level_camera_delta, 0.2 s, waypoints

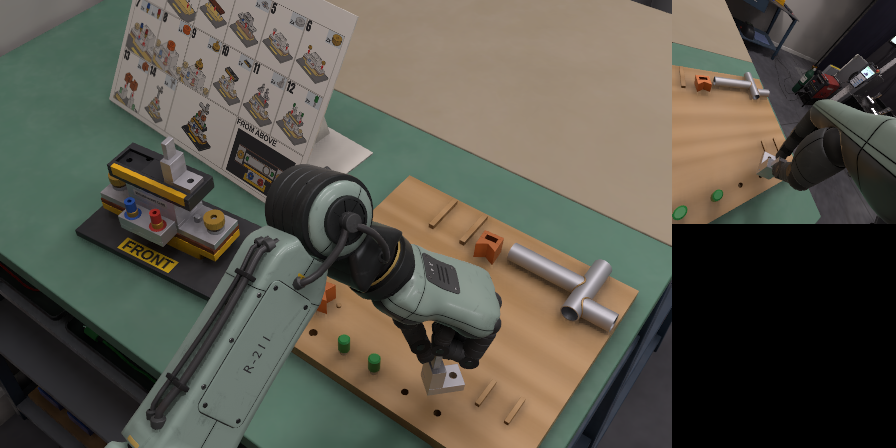R 104 689 472, 0 100 -1, 100 0 6, 0, tips 19 43 148, 22 64 150, 8 54 76, -14 51 67. Base. Camera 819, 0 73 69, 100 1 0

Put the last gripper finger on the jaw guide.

R475487519499481501500t501513496i502488496m500500500r500499501 B500500500
